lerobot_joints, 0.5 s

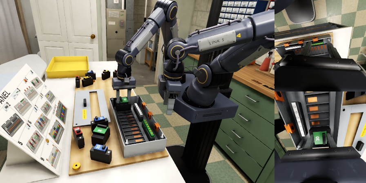R joints -56 58 -33 91 15 48 111, 441 53 85, 0 0 -100, 100 2 0, 43. L joints 94 21 98 124 -45 68 11, 317 300 184, 0 0 -100, 25 97 0, 60. Torso joints 577. Base. Camera 602 810 532, -26 -85 -45, -96 27 6
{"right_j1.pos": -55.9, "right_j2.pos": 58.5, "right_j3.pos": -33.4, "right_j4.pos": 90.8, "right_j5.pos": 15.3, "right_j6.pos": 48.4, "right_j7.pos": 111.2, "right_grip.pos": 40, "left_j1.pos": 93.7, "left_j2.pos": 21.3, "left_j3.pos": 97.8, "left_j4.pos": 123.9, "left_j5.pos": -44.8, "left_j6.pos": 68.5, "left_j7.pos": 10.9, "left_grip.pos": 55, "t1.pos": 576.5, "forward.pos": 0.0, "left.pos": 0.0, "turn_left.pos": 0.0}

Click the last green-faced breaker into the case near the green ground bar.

{"right_j1.pos": -56.1, "right_j2.pos": 58.0, "right_j3.pos": -33.6, "right_j4.pos": 90.6, "right_j5.pos": 15.2, "right_j6.pos": 49.2, "right_j7.pos": 111.3, "right_grip.pos": 50, "left_j1.pos": 90.7, "left_j2.pos": 21.4, "left_j3.pos": 95.0, "left_j4.pos": 123.2, "left_j5.pos": -45.0, "left_j6.pos": 68.3, "left_j7.pos": 10.9, "left_grip.pos": 55, "t1.pos": 576.6, "forward.pos": -0.1, "left.pos": 0.2, "turn_left.pos": 0.0}
